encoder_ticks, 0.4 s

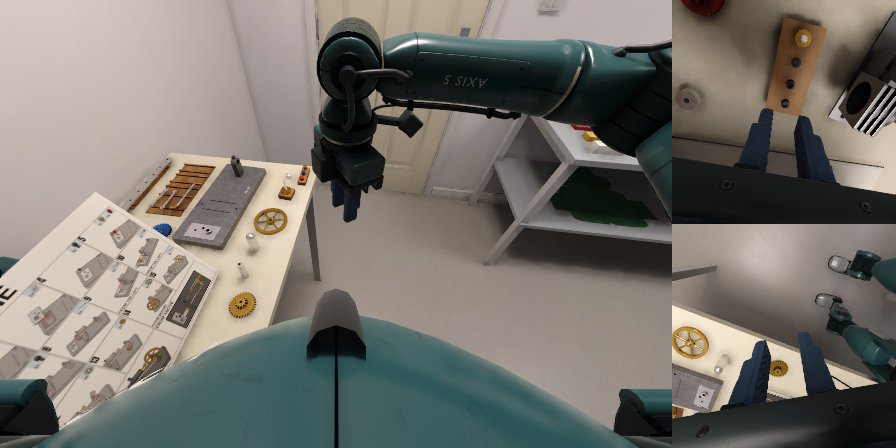R joints 97 19 -88 103 -82 93 -34, 395 -13 293, -1 1 -100, -88 -47 1, 28. L joints 103 93 -133 83 -86 60 68, 306 606 75, 0 0 -100, 98 -20 0, 22. Torso joints 491. Base. Head 0 50. Camera 106 0 594, 64 0 -77, 0 -100 0
3152,2262,1050,3218,1116,3102,1665,28,3219,3101,532,2990,1066,2731,2821,22,491,0,0,2048,2049,2618

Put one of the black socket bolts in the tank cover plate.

3152,2262,1050,3217,1116,3102,1664,28,3187,3070,507,2969,1099,2677,2810,22,491,0,0,2048,2049,2618
